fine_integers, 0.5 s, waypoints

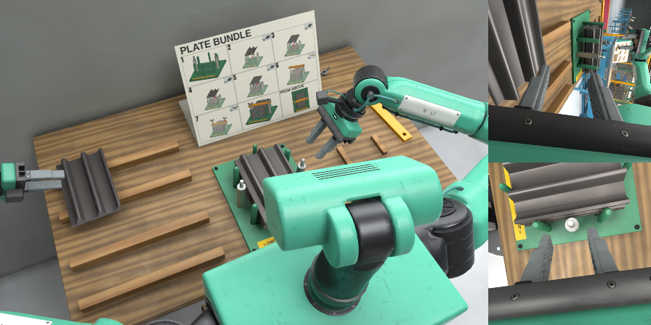R 442 -252 182, 2 49 -87, 100 -4 0, 41. L 622 357 157, -8 -92 -38, -22 -35 91, 46. Base. Camera -77 217 1100, 50 -26 -83, -42 -91 3
44177,-25199,18153,-19722,-18949,-5185,4107,62166,35710,15723,19399,-2774,674,4566,0,0,0

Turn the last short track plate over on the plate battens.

44189,-25192,18143,-19715,-18945,-5182,4107,63964,39230,6034,18860,-214,-169,4566,11,-9,2
